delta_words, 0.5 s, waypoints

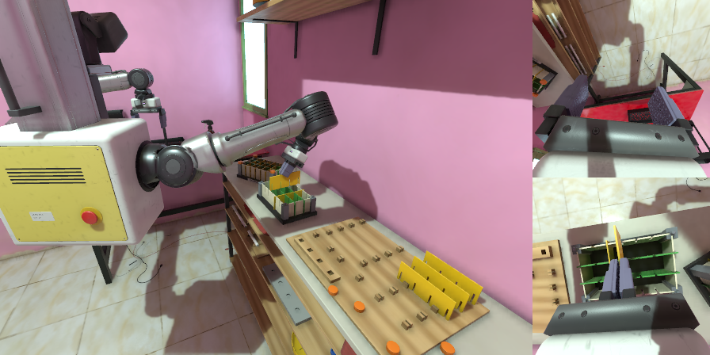R 71 403 930, -51 82 -26, -44 0 90, 2. L -470 220 1011, 0 100 0, -100 0 0, 94. Base. Camera 557, 0 41 91, 100 1 0

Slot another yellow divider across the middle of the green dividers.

R right 2 down 7 away 1 tipaway 0 close 2 L tipaway 0 B500500500
